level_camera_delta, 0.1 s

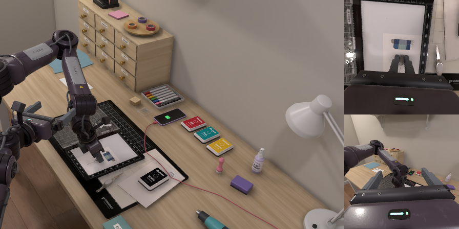R -279 714 943, 36 7 93, 93 -13 -35, 110. L -182 1072 1129, 27 95 18, 56 0 -83, 15. Camera 1104, 6 60 80, 100 -9 0

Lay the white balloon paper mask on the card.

R500500500500500500500 L500500500500500500513
